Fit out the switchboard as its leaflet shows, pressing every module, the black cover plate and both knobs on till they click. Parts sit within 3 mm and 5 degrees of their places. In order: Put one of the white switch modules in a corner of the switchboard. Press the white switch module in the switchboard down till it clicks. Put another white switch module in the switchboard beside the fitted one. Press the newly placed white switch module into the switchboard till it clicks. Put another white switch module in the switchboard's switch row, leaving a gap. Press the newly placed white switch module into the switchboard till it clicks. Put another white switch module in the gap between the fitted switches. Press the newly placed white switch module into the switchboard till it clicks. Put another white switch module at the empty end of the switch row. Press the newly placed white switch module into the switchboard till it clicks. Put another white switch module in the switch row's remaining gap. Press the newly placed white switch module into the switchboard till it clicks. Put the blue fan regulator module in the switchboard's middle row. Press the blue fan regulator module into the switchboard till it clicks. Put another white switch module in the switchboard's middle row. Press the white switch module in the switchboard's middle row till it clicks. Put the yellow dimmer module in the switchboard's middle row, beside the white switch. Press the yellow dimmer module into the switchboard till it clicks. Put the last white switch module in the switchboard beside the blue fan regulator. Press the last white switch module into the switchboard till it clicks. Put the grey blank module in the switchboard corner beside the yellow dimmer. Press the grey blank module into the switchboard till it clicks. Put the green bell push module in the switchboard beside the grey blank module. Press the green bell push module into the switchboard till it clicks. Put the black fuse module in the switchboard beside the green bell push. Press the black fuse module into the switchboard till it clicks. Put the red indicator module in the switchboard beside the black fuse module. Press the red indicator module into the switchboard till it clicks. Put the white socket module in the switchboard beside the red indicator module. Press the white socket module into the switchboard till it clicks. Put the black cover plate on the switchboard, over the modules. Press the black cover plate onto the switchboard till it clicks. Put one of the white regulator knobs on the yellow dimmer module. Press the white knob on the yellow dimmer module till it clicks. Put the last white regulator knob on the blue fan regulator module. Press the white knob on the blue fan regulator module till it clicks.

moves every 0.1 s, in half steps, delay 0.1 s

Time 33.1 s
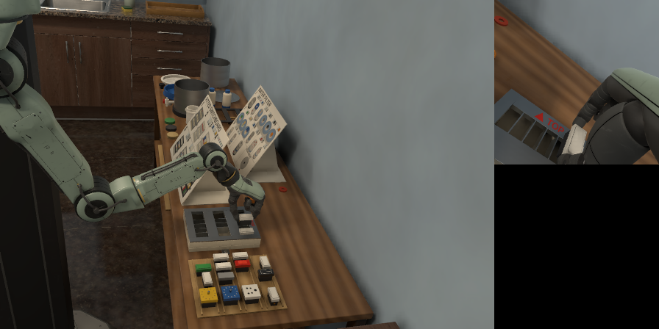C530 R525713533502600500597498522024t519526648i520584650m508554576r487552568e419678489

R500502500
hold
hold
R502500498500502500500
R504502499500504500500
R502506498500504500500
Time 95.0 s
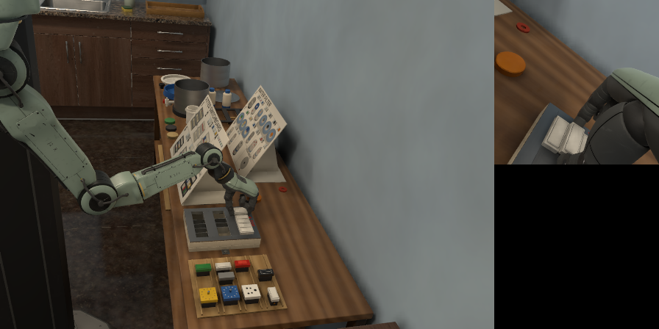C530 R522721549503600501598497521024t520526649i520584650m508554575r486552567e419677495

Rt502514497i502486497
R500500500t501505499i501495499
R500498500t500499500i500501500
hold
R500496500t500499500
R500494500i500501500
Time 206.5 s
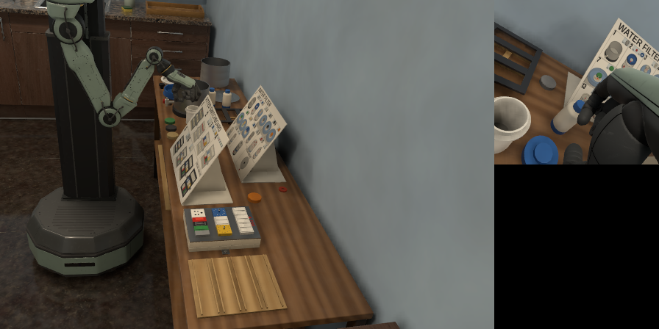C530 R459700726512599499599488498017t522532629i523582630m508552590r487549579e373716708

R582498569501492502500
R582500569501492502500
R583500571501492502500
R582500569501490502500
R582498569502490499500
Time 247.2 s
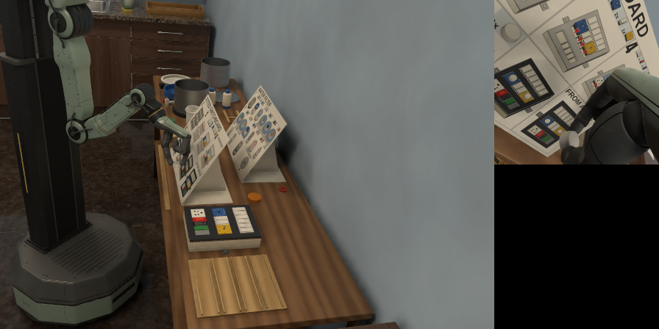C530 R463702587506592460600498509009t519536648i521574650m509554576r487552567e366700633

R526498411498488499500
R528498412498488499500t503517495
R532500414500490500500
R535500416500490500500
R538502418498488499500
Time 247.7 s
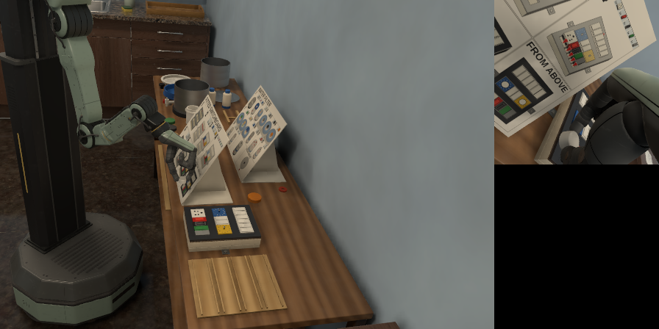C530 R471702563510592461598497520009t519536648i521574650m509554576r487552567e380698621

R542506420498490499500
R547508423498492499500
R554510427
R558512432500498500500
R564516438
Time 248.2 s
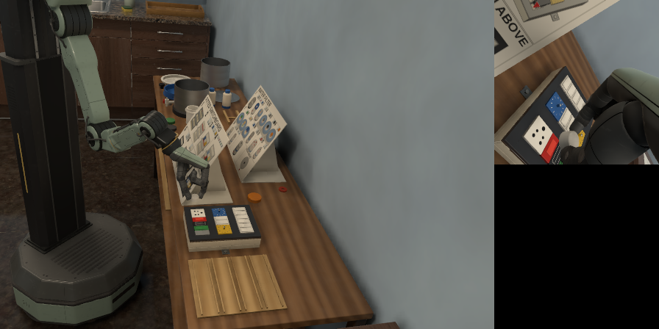C530 R484704541513592462596498527009t519536648i521574650m509554576r487552567e393691605

R569520444498502499500
R572524451497506498500
R574524459497508498500
R562524472499508497500
R543520484499506497500
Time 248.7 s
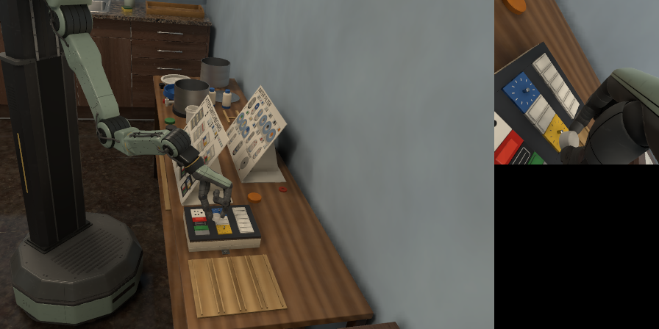C530 R503710526511592461597498523009t519536648i521574650m509554576r487552567e406681594

R522512495
hold
Rt503515496i502485495
Rt503509498i501491497m500501499
Rt502507499i500493498
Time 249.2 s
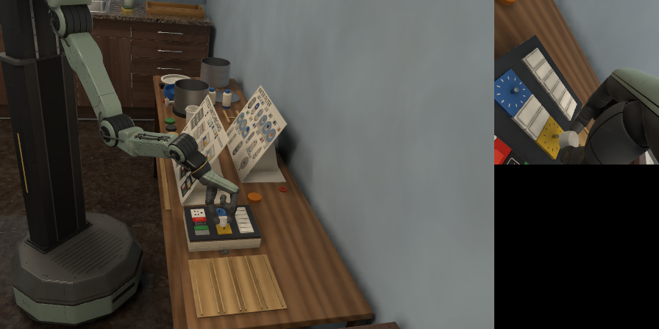C530 R507713525511591461598497522010t520536648i521574650m509554576r487552567e410678592

R503500507
R506502513t501508498
R504506509
R501512503
R500516500
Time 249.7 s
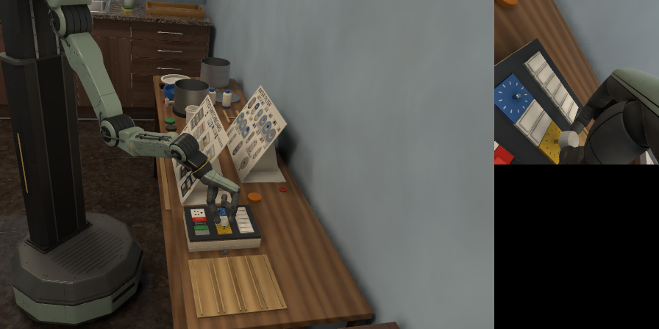C530 R508714527511591461598497522011t520535649i521575650m509555575r487552567e410679593

R500516500
R499512502
R499510502
R500510500t500508498i501491498m500499501
Rt500510498i502489497
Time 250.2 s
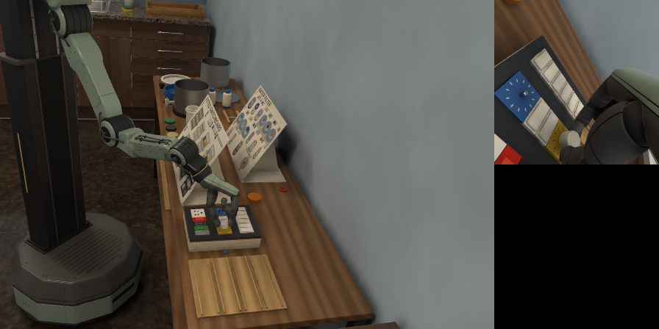C530 R508717527512591461598497522011t520536648i521575650m509555575r487552567e409679594

Rt500512497i502487496
Rt501513496i502485495
Rt501508498i501490497
Rt501503499i501496499
Rt500499500i500501500
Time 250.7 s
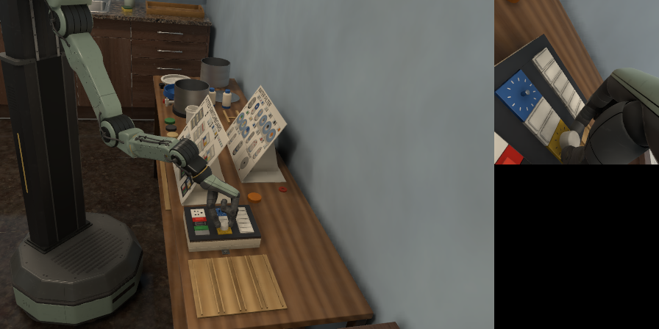C530 R508718527511591461598497522010t519536648i521576650m509554576r487552567e409679594

hold
Rt500499500
R500498500t501499500i500501500
R500496500t501497500i500502500
R502494501t500494500i499507499m500500502r500499503
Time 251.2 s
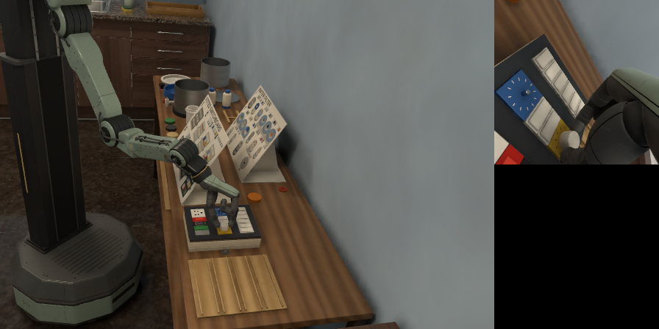C530 R508717527511591461598497522013t519534648i521578650m509554576r487552567e409679594

R501494503t500490501i499509500m500499507r500497507
R499482502t500489500i499511500r500497508
R498468499502500501500t500491500i499509500m499500507r500498508
R493474493514500504500i500505500m499500507r500499506
R484490488528500508500
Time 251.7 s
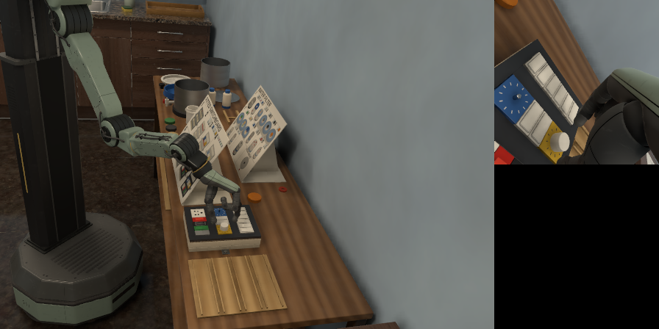C530 R508712527511592463598497522032t519522648i519591650m508553584r487549576e410679593

R480496483533500511500m500500504r500500502
R478496482536500510500m500500502
R478496482536500510500
R479498485534500509500
R483502490522500506500
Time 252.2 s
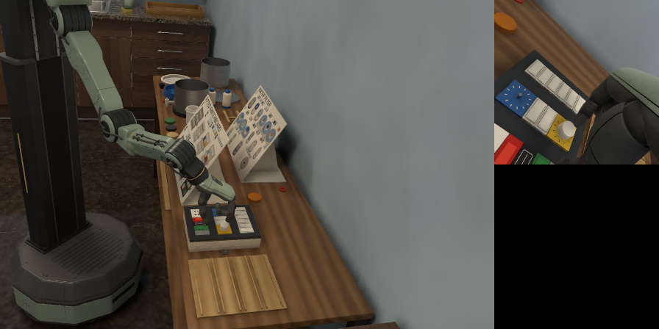C530 R502712524502600494598500521033t519520648i520592650m508552589r487549579e414668580

R485508491
R490514496
R496518500
R500522500
R500526500
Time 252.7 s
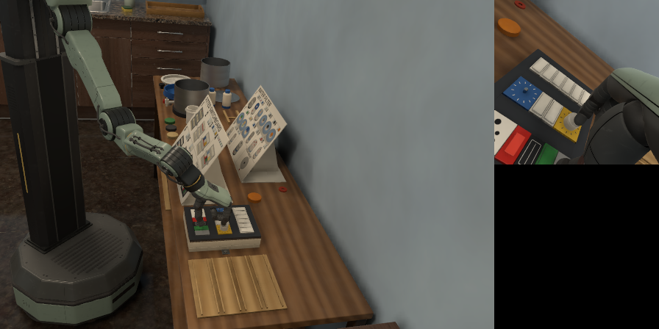C530 R499714523501600500598499521033t519520648i520591650m508552589r487549579e414664576

R498528499
hold
Ri499502501
hold
R497522501t500501501i499501501
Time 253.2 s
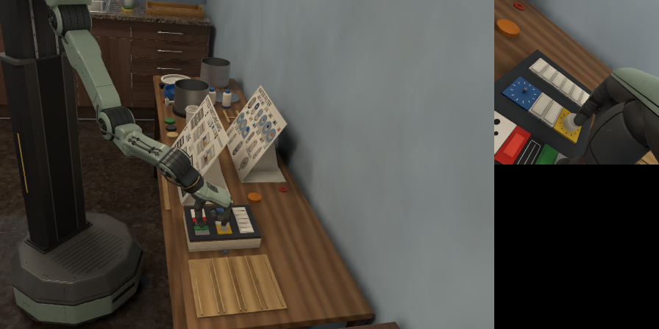C530 R499715523503600500598497522032t519520648i520590650m508552589r487549579e414664576

R497498501500500504500t500505500i499497500
R496468502499500502500i500496500
R486452515497502498500t500505500i500494500
R470454533494502499500t500504500i500495500
R463466545493502500500
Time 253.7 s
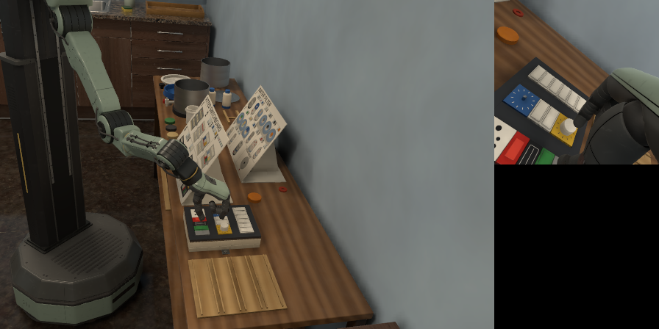C530 R497708525504600499598497521026t519525649i520587650m508552589r487549579e412667578

R460476550493502500500t500501500i500498500
R455486555493502500500t500502499i500496499
R452490560491502499500t501510498i502489498m500500497r500500498
R448492569491502499500t500502500i500497500m501500500r500500501
R446494577489502498500t501506499i501494499m500500498r500500498
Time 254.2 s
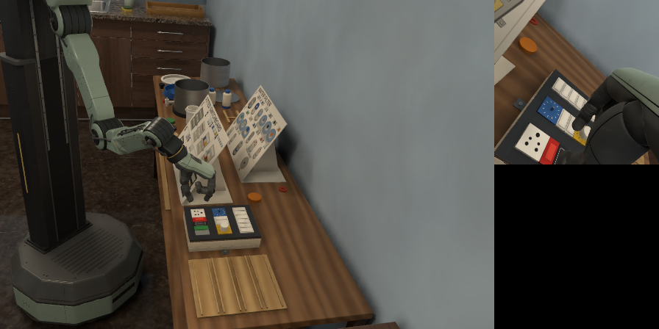C530 R485702540505599490598497519015t520532648i521579649m508552588r487549578e402682591

R444496583487504499500t500495501i499506501m500500502r500500501
R442498587488506500500r500500501
R451500592488506500500t499495501
R458500596487506499500
R465500600487506499500
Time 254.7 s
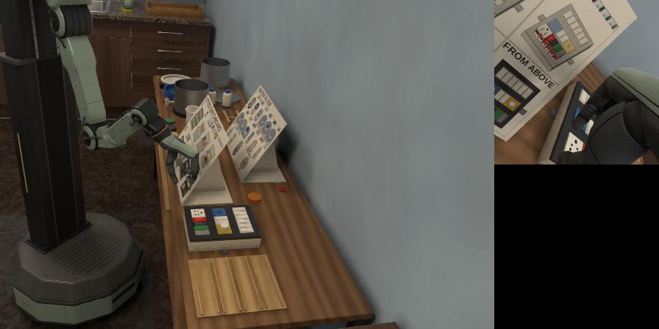C530 R470702563506597477599497514021t520529648i520583650m508552590r487549580e387695612

R468500602487508499500
R471500602488508500500
R473500598488508500500
R475500595490506501500
R478500594493504500500
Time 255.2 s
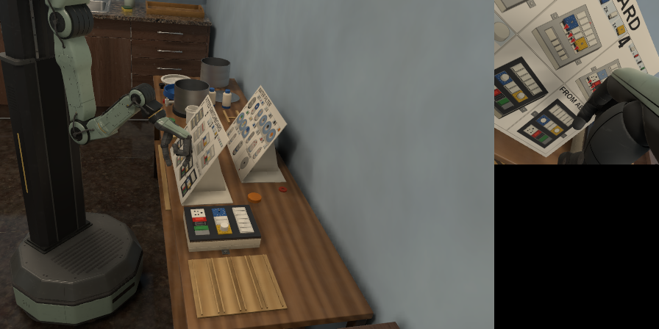C530 R462701590505593464600497507021t519528649i520584650m508552590r487549580e369700631

R481502589496502500500
R481502585497502501500
R482500583
R483502581500500500500
R484502579
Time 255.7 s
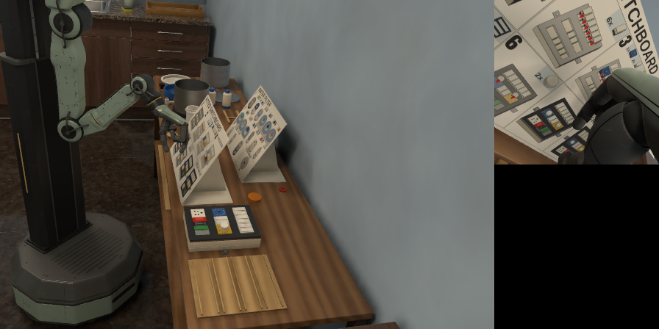C530 R456701614504591460600497504021t519528649i520584650m508552590r487549580e357700635

R482502583
R481500585500498500500
R480500586500494500500
R481500589502492501500
R480500591503490502500
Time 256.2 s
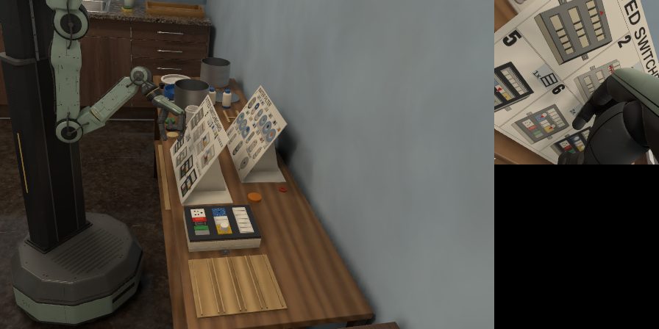C530 R451701638506591458600497507021t519528649i520584650m508552590r487549580e353700632

R479502595503486502500
R478502597502482501500
R477502599502478501500
R477502599502474504500
R477500599502472504500
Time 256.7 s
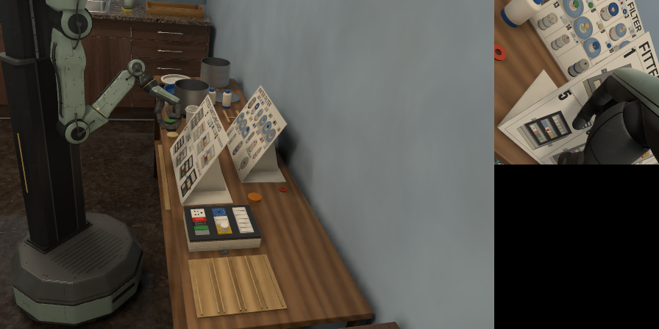C530 R445701664513591460597496523021t519528649i520584650m508552590r487549580e357700631

R477500599503470502500
R476502600503470502500
R474502599505470503500
R476500598505470503500
R474500597502472504500
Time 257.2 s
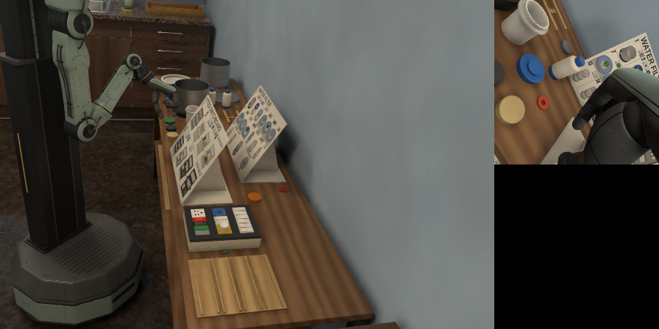C530 R439701689521591465589497546021t519528649i520584650m508552590r487549580e363700636

R471502597502474504500
R471502597505474503500
R471502597505474503500
R469502596504476505500
R469502596504478505500
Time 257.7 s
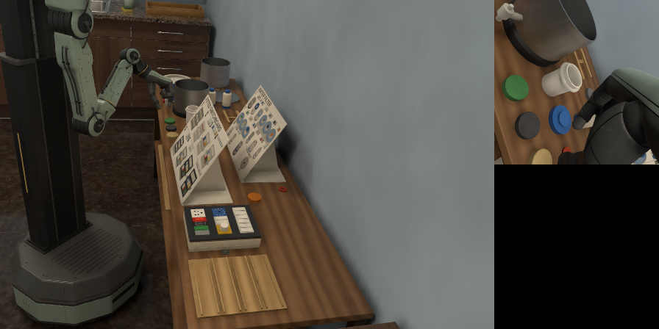C530 R430702719527593474573497568021t519528649i520584650m508552590r487549580e367700646

R471502597503478502500
R471502597503480502500
R469502596503480502500
R470502599503480502500
R473502598502482504500
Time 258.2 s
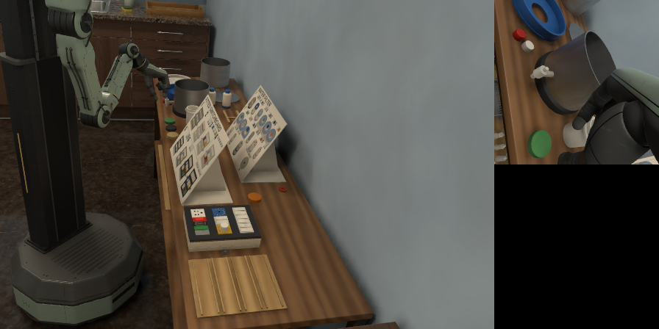C530 R422702746530593481559497581021t519528649i520584650m508552590r487549580e370697660

R473502598501482503500
R477504599502482501500
R482508599503482502500
R488512600503484502500
R492516601503484499500
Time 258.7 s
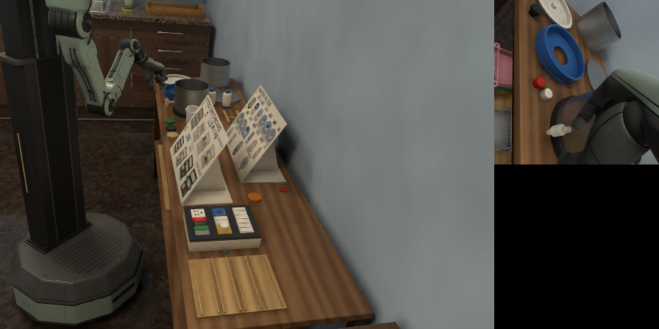C530 R415704773531594485546498589021t519528649i520584650m508552590r487549580e371691677

R502524597503484499500
R514534593502486501500
R526544584502488501500
R541558567504492500500
R547564545504494500500
